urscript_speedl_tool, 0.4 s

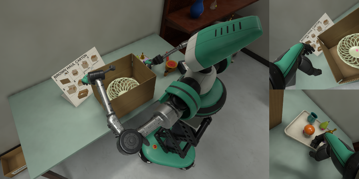R 126 1088 1053, -1 100 0, -63 -1 78, 16, tips 16 30 124, 26 60 123, 7 62 124, -9 40 61, -21 39 55. L -231 745 580, -1 100 1, 65 1 -76, 75, tips 15 -1 125, 21 -92 125, 4 -91 126, -13 -93 121, -27 -94 107. Base. Camera 1104, 0 80 60, 100 -1 0

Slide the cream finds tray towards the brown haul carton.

speedl(in_tool([0.000, 0.000, 0.000, 0.00, 0.00, 0.00]), a=5) # right
rq_move(166) # right
set_thumb([0.000, 0.000, 0.000]) # right
set_index([-0.013, 0.014, 0.003]) # right
set_middle([-0.003, 0.010, 0.001]) # right
set_ring([0.000, 0.000, 0.008]) # right
set_little([-0.001, 0.000, 0.005]) # right
speedl(in_tool([0.000, 0.000, 0.000, 0.00, 0.00, 0.00]), a=5) # left
rq_move(54) # left
set_thumb([0.000, 0.000, 0.000]) # left
set_index([0.000, 0.000, 0.000]) # left
set_middle([0.000, 0.000, 0.000]) # left
set_ring([0.000, 0.000, 0.000]) # left
set_little([0.000, 0.000, 0.000]) # left
set_base([-0.001, 0.001, -0.001])
